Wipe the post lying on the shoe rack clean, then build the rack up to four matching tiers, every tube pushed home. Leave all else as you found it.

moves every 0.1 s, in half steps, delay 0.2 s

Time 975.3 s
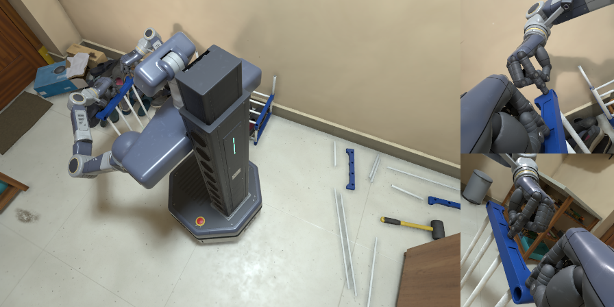C561 R353750500465587465430451449000t521543581i519538620m506544574r490540567l478538560e427737474 L344749479524587543473549417000t521458581i520465619m507457574r490460566l477461560e342731363

R506558505503502488500i503488494 L506556501491502502500i501502499
R505562504i502489494 L506560501491502502500i500501500
R501562502i502489495 L504562502491504502500i500499501
Li499497501
Li499495502
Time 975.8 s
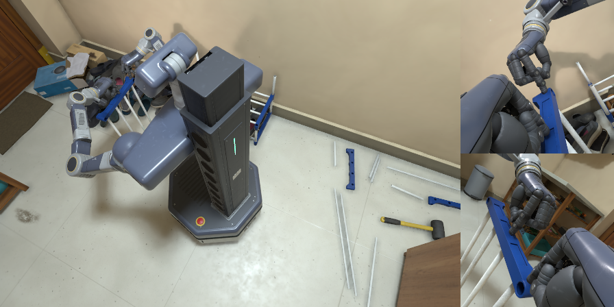C561 R354750500467588467428454448000t521543581i518544623m506544574r490540567l478538560e427737474 L344749478523588541472546416000t521457581i519464620m507457574r490460566l477461560e341728363

L508562507i499497501
Ri502488495 Li498493503
Li497492504
Li497490504
R498554501i502489495 L509556508
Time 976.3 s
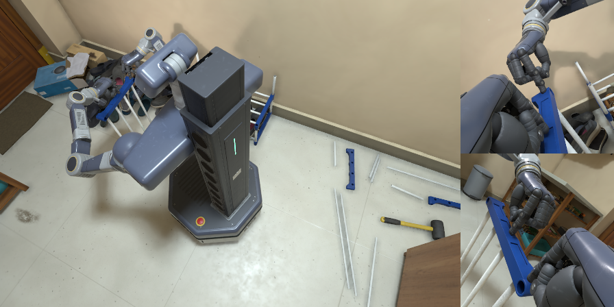C561 R354750501467588467428453449000t521544580i517546624m506544574r490540567l478538560e428737474 L344750478523589540472545416000t521456581i519461621m507457574r490460566l477461560e341728364

R497544500i502489495 L510548513i497493502
R496540495i501493497 L508542511i497494502
R497536490 L506538508i497493502
R499532488i501494497 L504534505i497493502
R497528490i501495497 L504530505i497493502
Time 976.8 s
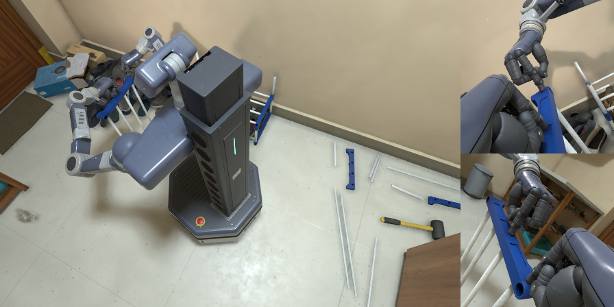C561 R354750501468589467427455448000t521542581i518542622m506544574r490540567l478538560e427736475 L344750478523589539471545415000t521457581i518456623m507457574r490460566l477461560e340728364

R498526491i500496498 L504528505i497492502
R498524491 L505526504
Ri500499499 L505524504i496491502
Ri499500500
Ri499502501
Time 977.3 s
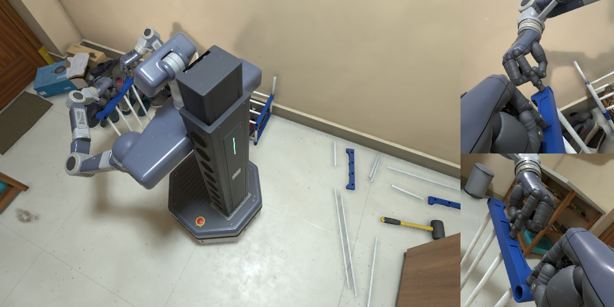C561 R353750500469589467427456448000t521544580i519540621m506544574r490540567l478538560e427737474 L344750478523589539471544415000t521457581i518455624m507457574r490460566l477461560e340728364

R504526495i499503501 Li496490503
Ri498503501
Ri498503501 Li496490503
R501524494i498503501 Li496490502
R499520496 L505518504
R499512496i498502501 L505512504i497494501
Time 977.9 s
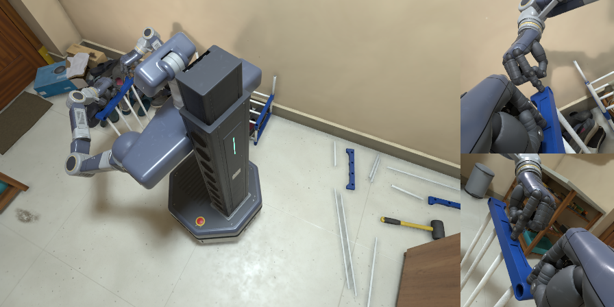C561 R354750500469589467427456448000t521544580i518544623m506544574r490540567l478538560e427737474 L344750478523589538471544415000t521456581i517450625m507457574r490460566l477461560e340728364

R499504496i498502501 L505502504i497496501
R502496496 L505492504498500501500i498499500
R502492496 L506490501i498501500
Ri499501500 Li500505499
Ri500501500 Li501508498
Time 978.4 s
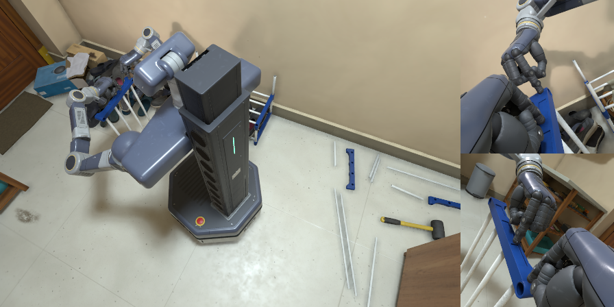C561 R353750500471590467426457448000t521544580i517546624m506544574r490540567l478538560e426737473 L344750478523590537471543414000t521456581i516444627m507457574r490460566l477461560e340727364

hold
hold
Ri500502501
R502502499
hold
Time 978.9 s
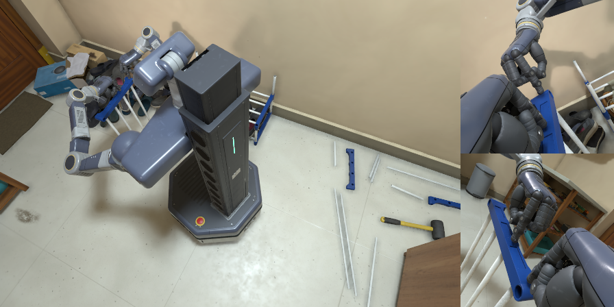C561 R353749499470590467426457448000t521544580i518545624m506544574r490540567l478538560e426737473 L345749478523590537471543415000t521456581i517452625m507457574r490460566l477461560e340727364

hold
hold
R500496497 L499490498
R498490494 L498480497
R497486492 L500484497
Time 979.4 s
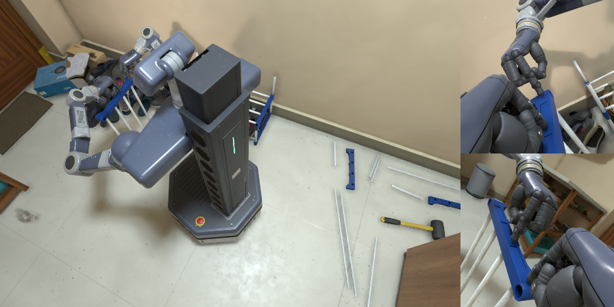C561 R353749499470590467426457448000t521544580i518547624m506544574r490540567l478538560e426737473 L345749478523590537471543415000t521456581i517452625m507457574r490460566l477461560e340727364

R496488495 L502494499
R498492497
hold
hold
hold
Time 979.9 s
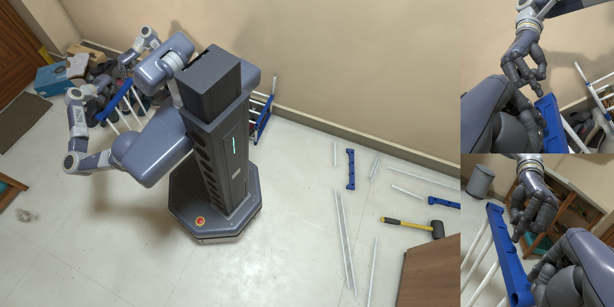C561 R352746498471590467426457448000t521544580i518547624m506544574r490540567l478538560e425736473 L344746478523590537471543415000t521456581i517452625m507457574r490460566l477461560e339726364

R503510500 L502508499
R504520499 L502516499
R504522499 L499516498e502504499
R503514500 L500514497
R503506500 L500510497
R502502499 L502508499
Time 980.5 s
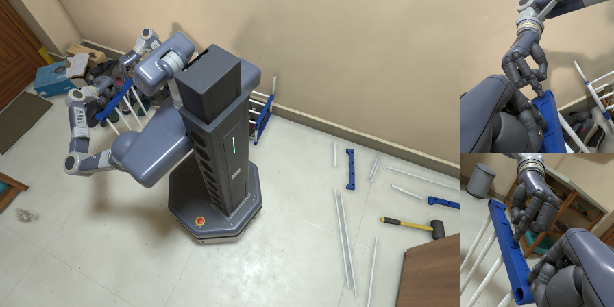C561 R353750498470590467426457448000t521544580i518547624m506544574r490540567l478538560e426737472 L344749478523590537471543415000t521456581i517452625m507457574r490460566l477461560e340727363

Ri499500500
L502504499
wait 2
R502508499 L502510499
R503512498 L500514497
R503516498 L501518494i500501500
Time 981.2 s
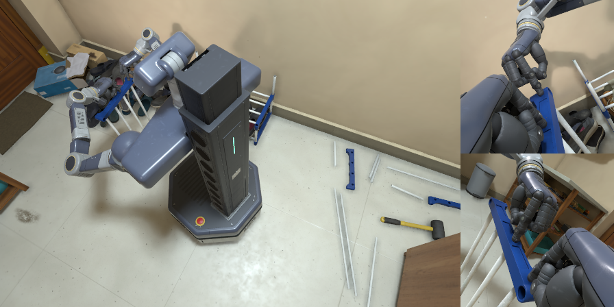C561 R353750498470590467426456448000t521544580i517548625m506544574r490540567l478538560e426738472 L344750478523590538471543415000t521456581i517452625m507457574r490460566l477461560e340727363

R503522498 L500524497
R503528498 L500528497i501503499
R505532496 L500534497
R505536496i500496499 L502538496
R504542495 L501542494
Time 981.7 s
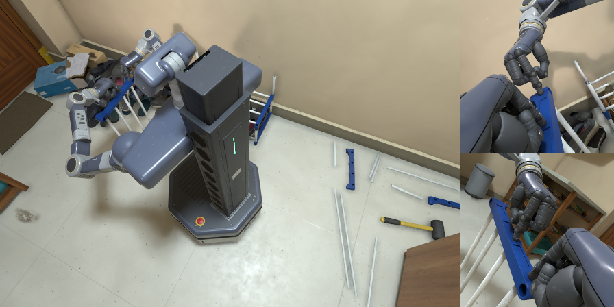C561 R354751499468589467427455448000t521544580i517551625m506544574r490540567l478538560e427738472 L344750477523589539471545415000t521456581i517449625m507457574r490460566l477461560e341729362

R501542494i501494498 Li500504499
L503542500i500506498
R498542494501498492500 Li501507498
Li501509497
Ri501491497 Li502512496
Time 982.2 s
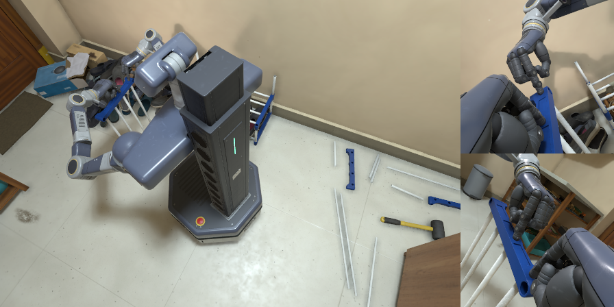C561 R355751499467588467428454449000t521544580i516554626m506544574r490540567l478538560e428739472 L344750476523588541472546416000t521456581i516446626m507457574r490460566l477461560e341730362

R500546493i501490497 L504546502i502511497
R500550493i502489497 L504550502
R500554493i502488496 L503554500i502512496
R501558494i502487496 L503558500i502515495
Ri502486495 L503558500
R498558494i503484495 Li503516494
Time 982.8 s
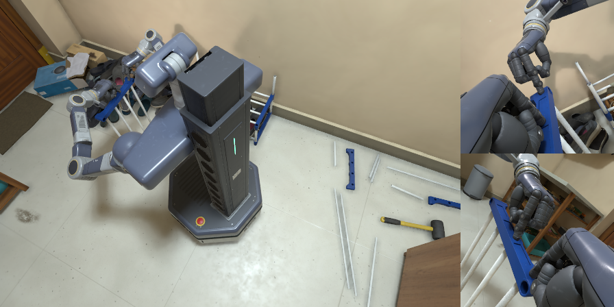C561 R355751499466588467428453449000t521544580i516555626m506544574r490540567l478538560e428739472 L344751476523588542472547416000t521456581i516447626m507457574r490460566l477461560e341731361

Li503517493
Ri503481494 Li503518493
Ri503481493 Li504520492
Ri503480493 Li504522492
Ri504480492 L502558503i504523491
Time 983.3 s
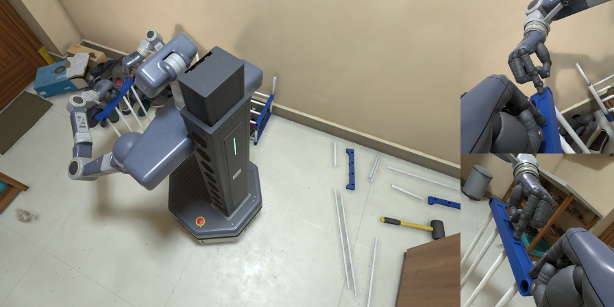C561 R355751499466588467428453449000t521544580i516555626m506544574r490540567l478538560e428739473 L344751475523588542472548417000t521456581i516445627m507457574r490460566l477461560e342731361

Ri502479492
Ri501478491
Ri504477491 Li504522491
Ri504477490 Li503523490
Ri505477490 Li504523490
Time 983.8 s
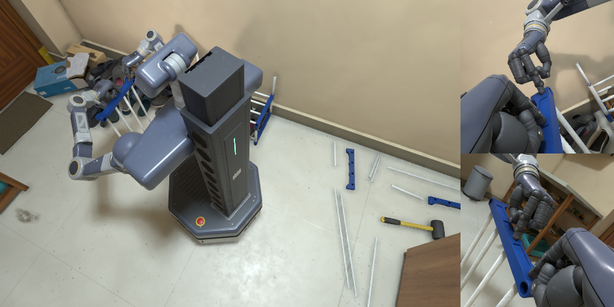C561 R355751499466588467428453449000t521544580i517553626m506544574r490540567l478538560e428739472 L344751476523588542472548417000t521456581i517446626m507457574r490460566l477461560e342731361

Ri505477490 Li505524490
R500560500i505476489 L500558503i504525489
R498560504 L498558504i505525489
L498558504i505526488
R501558502i505477489 L498558501
R502556503 L498556501i506527487
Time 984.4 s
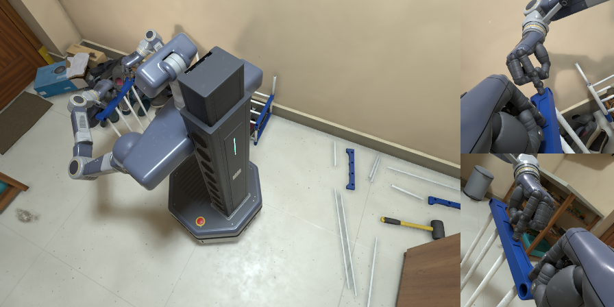C561 R354751499466588467428453448000t521544580i517550625m506544574r490540567l478538560e428739473 L344751476523588542472547417000t521456581i516447626m507457574r490460566l477461560e342731362

Ri505476488
Ri505477489 Li506528486
R502556503i505477488 L498556501
Li506528485
L500558500i506529485
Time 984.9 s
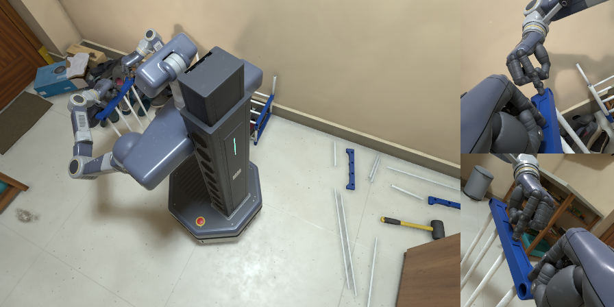C561 R354751499467588467428453448000t521544580i517549625m506544574r490540567l478538560e428738473 L344750477523588542472548417000t521456581i517449626m507457574r490460566l477461560e342731362

Ri506475487 Li506528485
hold
R502556503 Li506528485
Ri506475487
hold
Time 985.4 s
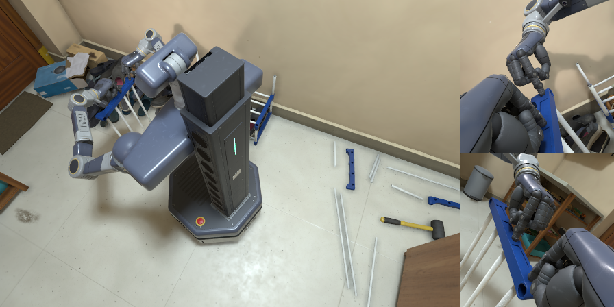C561 R354751499466588466428453448000t521544580i517549625m506544574r490540567l478538560e428738473 L345750477523588542472548417000t521456581i517450625m507457574r490460566l477461560e342731363

hold
Ri506474486
R501556504 L497558500
R499560506 L497560500
R499558506i506474486 L496558501
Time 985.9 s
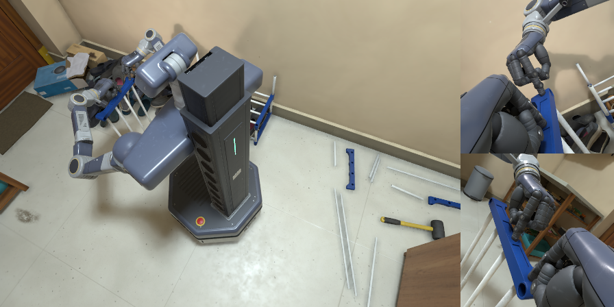C561 R354751499466588466428453448000t521544580i517549625m506544574r490540567l478538560e428738473 L345750477523588542472547417000t521456581i517451625m507457574r490460566l477461560e342731363

L497562500
Li506526486
hold
L498560497
hold
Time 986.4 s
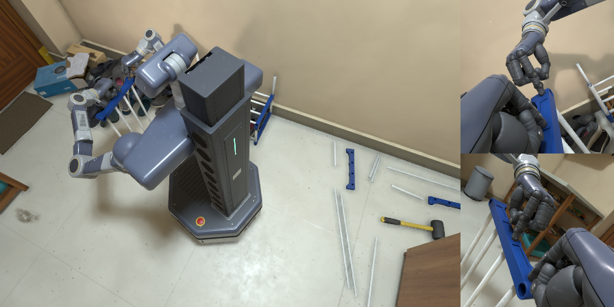C561 R354751500467588466428453448000t521544580i517549625m506544574r490540567l478538560e427738474 L344751478523588542472547416000t521456581i517451625m507457574r490460566l477461560e342731363

R501562502 Li506526486
hold
Li506525486
hold
L498562497
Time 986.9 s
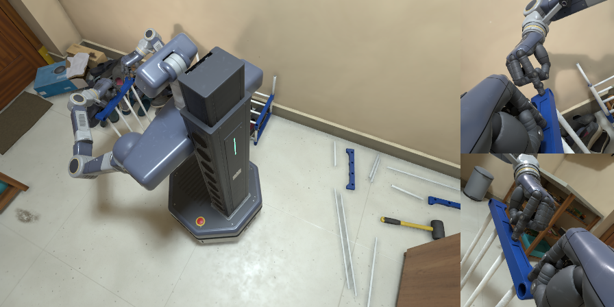C561 R354751499467588466429453448000t521544580i517549625m506544574r490540567l478538560e427738474 L344750477523588542472547417000t521456581i517451625m507457574r490460566l477461560e342731363

Li506526486
hold
hold
Ri506475486
R501560502 L499560498i506528485
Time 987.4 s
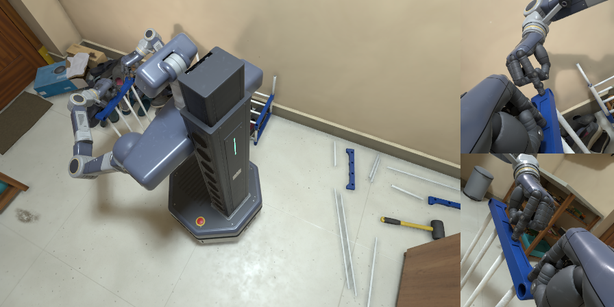C561 R354751499467588466428453448000t521544580i517548625m506544574r490540567l478538560e427738474 L344750477523588542472547417000t521456581i517450625m507457574r490460566l477461560e342731363

R500548500i506476487 L497550500e500498500
R500538500 L498540501e497492500
R500534500 L498534501i506528485
R500526497i505479488 L499526498i506526485
R500518500 L497520500
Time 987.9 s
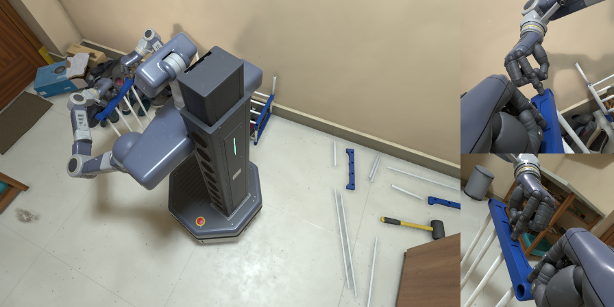C561 R353750499467588466428454448000t521544580i518545624m506544574r490540567l478538560e427737473 L344750478523588541472547416000t521456581i517453624m507457574r490460566l477461560e341729363

R500516500 L498516497i505521487
R503512500i504485491 L499514498
R503510500 L500512497i503512492
Ri503489493 L500512497i503511493
Ri503490494 Li501506497
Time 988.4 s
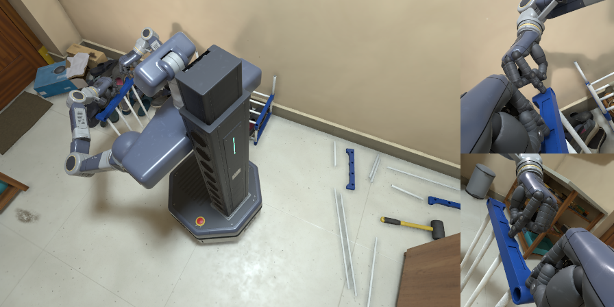C561 R353750498470589467427456448000t521543580i519537620m506544574r490540567l478538560e426737473 L344749478523589539471544415000t521457580i520466618m507457574r490460566l477461560e340727364

Ri502492496 Li502508495
R504510502i502494497 Li501503499
Li500502499
Ri502493496 Li500499501
R500508497
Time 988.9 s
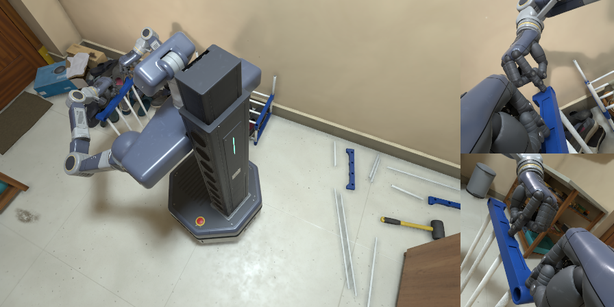C561 R353750499470590467426457448000t521542581i519538621m506544574r490540567l478538560e426737473 L344749478523590538471543415000t521458581i520467618m507457574r490460566l477461560e340727363

R500504497i501495497 L504506502i500501500
R502498499i501497498 L504500502i500499501
R502488499i500499500 L504490502i500499501
R502480499i499503502 L504482499i499499501
R502484496i499507503 L503486498i499495502
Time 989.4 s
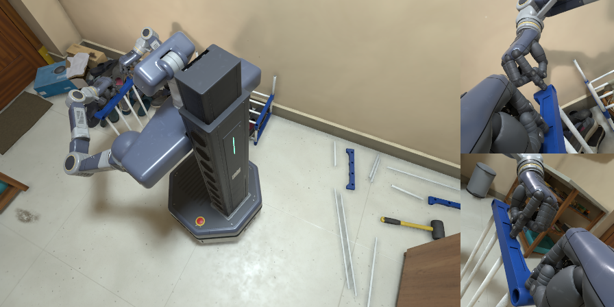C561 R353750499471590467426457448000t521543581i520535619m506544574r490540567l478538560e426737473 L344749478523590537471543414000t521458581i519460622m507457574r490460566l477461560e340727363

Ri498508503 Li499495502
Ri499506502 L500500500i499496502
Ri499506502 Li499497501
R503500500i500502501 L503500500
R504490502 L505494506
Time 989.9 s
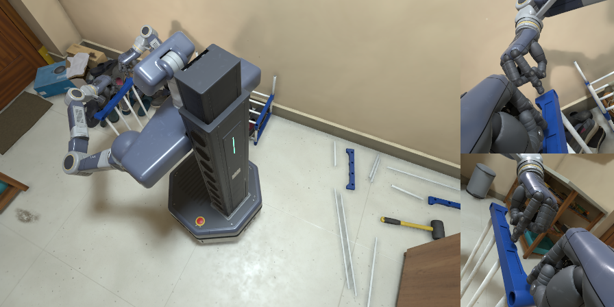C561 R353747499471590467426457448000t521543581i518545623m506544574r490540567l478538560e426736473 L344747478523590537471543415000t521456581i518454624m507457574r490460566l477461560e340726364

R506480501i500502501 L509488516
R506476501 L513482520
R506478501 L515480524
R506486501 L514480522
L510484517e498484517
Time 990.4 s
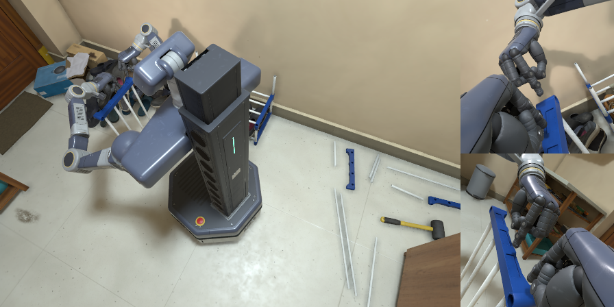C561 R354743499471590467426457448000t521544580i518547624m506544574r490540567l478538560e425735474 L346745481523590537471543414000t521456581i517452625m507457574r490460566l477461560e339724366

hold
L501498502
hold
hold
hold
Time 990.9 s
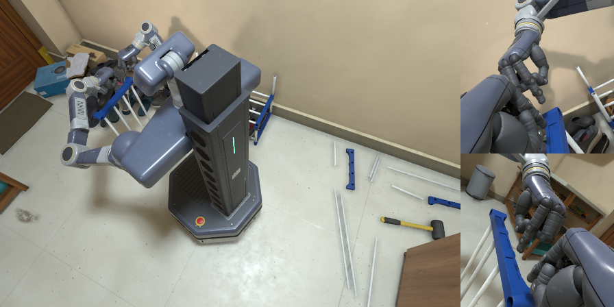C561 R354742499471590467426457448000t521544580i518547624m506544574r490540567l478538560e425734474 L348741485523590537471543414000t521456581i517452625m507457574r490460566l477461560e339721370

hold
hold
L504500499
R506498498 L506500498 B502500501
R510498497 L509500498 B503501501
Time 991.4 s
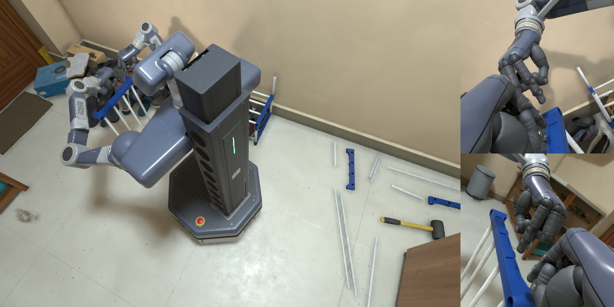C561 R354742499471590467426457448000t521544580i518547624m506544574r490540567l478538560e425734474 L348741485523590537471543415000t521456581i517452625m507457574r490460566l477461560e339721370

R512500496 L510500497 B505501502
R516500495500502500500 L516498495500502500500 B506501503
R519500496 L519498496 B508501503
R522500496 L522500496500502500500 B509501503
R524498495500502500500 L524500495 B510501504
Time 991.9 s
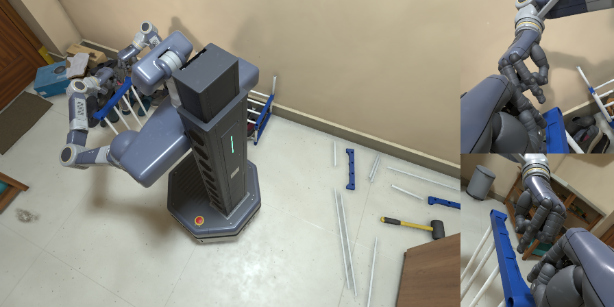C561 R354742499471590467426457448000t521544580i518547624m506544574r490540567l478538560e424737474 L348741485522590538471543414000t521456581i517452625m507457574r490460566l477461560e337721369

R528498494 L525500493500502500500 B510502505
R530500493500502500500 L528498494 B512502505
R531500491 L531498494500502500500 B513502505
R534500492500502500500 L532500493500502500500e498496494 B514502506
R537498492 L534500492500504500500 B514502506
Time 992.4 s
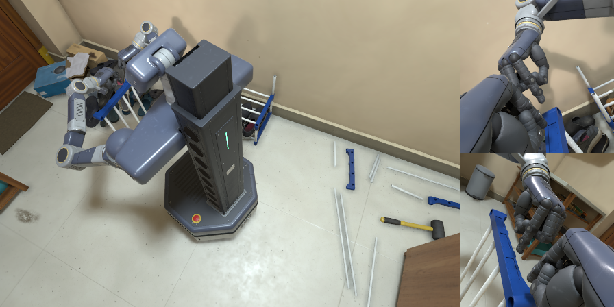C561 R354741499470590467426457448000t521544580i518547624m506544574r490540567l478538560e420741474 L348741485523590538471543415000t521456581i517452625m507457574r490460566l477461560e333722369

R537498492500502500500 L537498492 B515502506
R540500493499502498500 L540498493500502500500 B516502506
R538500491499502498500e526524501 L537498492500502500500 B516502507
R538500491500502500500e537528509 L537500492500504500500 B516503507
R540500490500502500500e540528510 L538500491 B516503507
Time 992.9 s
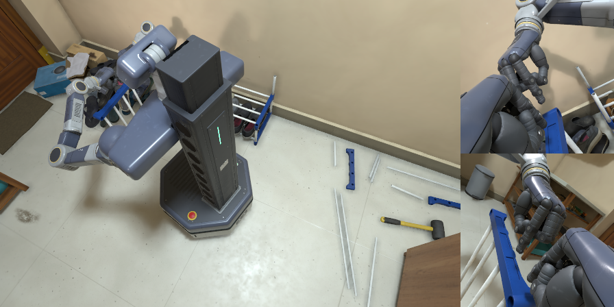C561 R355741499470590467426457448000t521544580i518547624m506544574r490540567l478538560e414747475 L348741485522590537471543414000t521456581i517452625m507457574r490460566l477461560e326722369

R540500490500502500500e540526510 L538498491500502500500 B516502507
R540500493500502500500e539522508 L538498491500504500500 B516502507
R540498493e536520508 L537500492 B516503506
R537498489499502498500e535518506 L537500492500502500500 B516503506
R536500491499504498500e535518503 L536498491500502500500 B515502506
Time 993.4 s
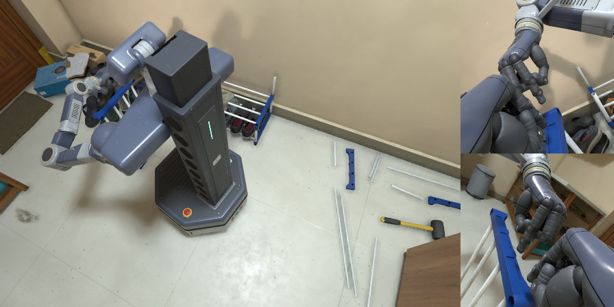C561 R355742499470590468426457448000t521544580i518547624m506544574r490540567l478538560e415754481 L348741485522590537471543414000t521456581i517452625m507457574r490460566l477461560e318721369

R535500493e534516505 L535498493500504500500 B514502506
R535500493e531514504 L532498493 B513502506
R531498491500502500500e528512504 L530500493500502500500 B513502505
R527498492e527510502 L528500494 B512502505
R526500495e524510502 L526500495500502500500 B511501505
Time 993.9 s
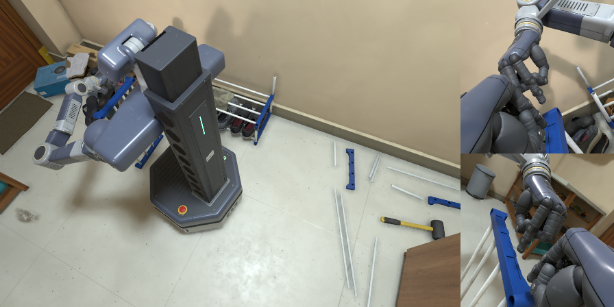C561 R355742499471590467426457448000t521544580i518547624m506544574r490540567l478538560e415759485 L348741485523590537471543414000t521456581i517452625m507457574r490460566l477461560e311720370

R524498495e521508501 L524498495 B510501504
R521500494500502500500e518506501 L522498496500502500500 B508501503
R516500495e516506498 L516498495 B507501503
R515498496e513504500 L514498495 B506501503
R510498497e508504501 L510500497 B504501502
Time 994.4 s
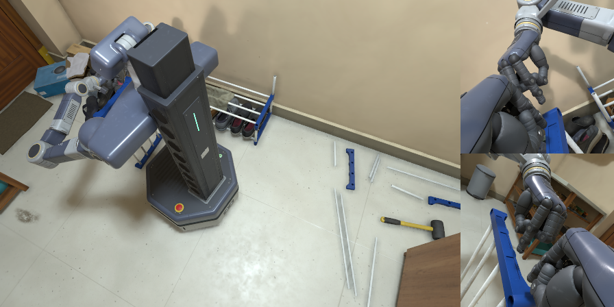C561 R354742499471590467426457448000t521544580i518547624m506544574r490540567l478538560e415762488 L348741485522590537471543414000t521456581i517452625m507457574r490460566l477461560e306719371

R509500498e506502501 L507500500 B503501501
R506498498 L504498499500502500500
hold
hold
hold
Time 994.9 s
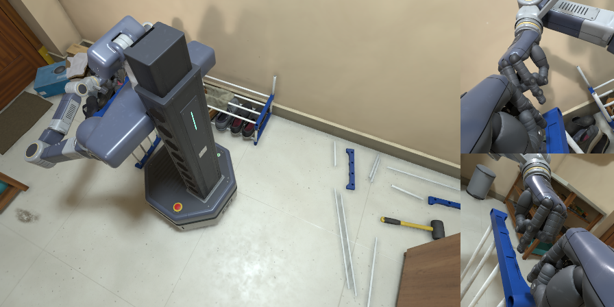C561 R354742499471590467426457448000t521544580i518547624m506544574r490540567l478538560e414762489 L348741485522590537471543414000t521456581i517452625m507457574r490460566l477461560e304719371

hold
Le507520502
L502498499e519554508
Le530576513
Le536578518
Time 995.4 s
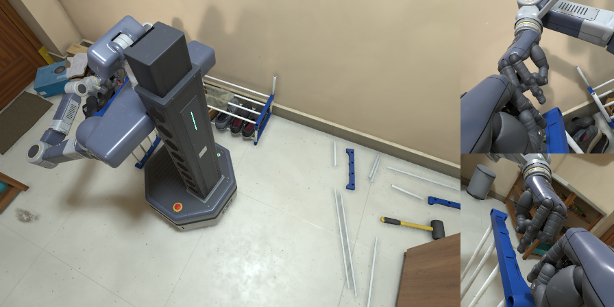C561 R354742499471590467426457448000t521544580i518547624m506544574r490540567l478538560e414762489 L348741485523590537470543414000t521456581i517452625m507457574r490460566l477461560e305721371

Le541574521
Le544568525
Le548562527
Le550558530
Le551552531
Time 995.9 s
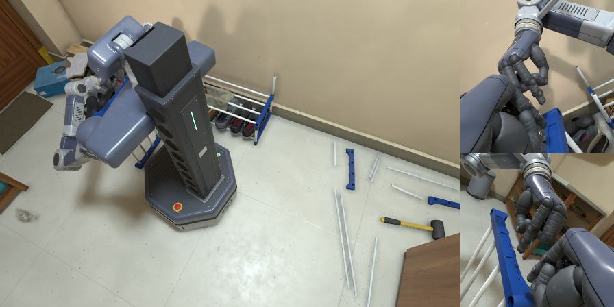C561 R354742499471590467426457448000t521544580i518547624m506544574r490540567l478538560e414762489 L348741485523590537470543415000t521456581i517452625m507457574r490460566l477461560e315741376

Le551544531
Le553538533
Le551534534
Le550528533
Le548522534
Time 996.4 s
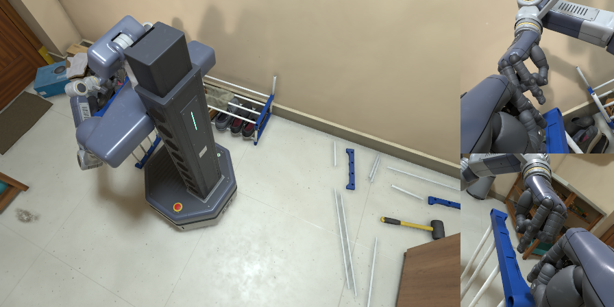C561 R354742499471590467426457448000t521544580i518547624m506544574r490540567l478538560e414762489 L348741485523590537470543415000t521456581i517452625m507457574r490460566l477461560e329755384

Le547518532
hold
Le512504509
L499500498
hold
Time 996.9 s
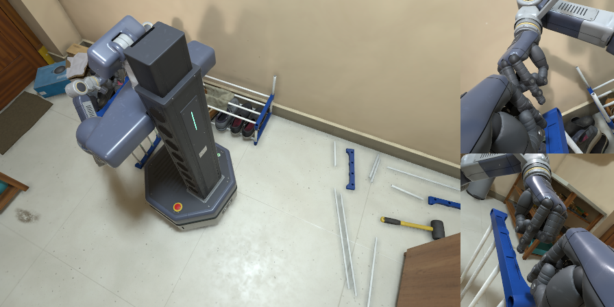C561 R354742499471590467426457448000t521544580i518547624m506544574r490540567l478538560e414762489 L348741485523590537470543414000t521456581i517452625m507457574r490460566l477461560e341760392

hold
hold
Re516500511
Re533498520
Re538496524 L502498499
Re539496525
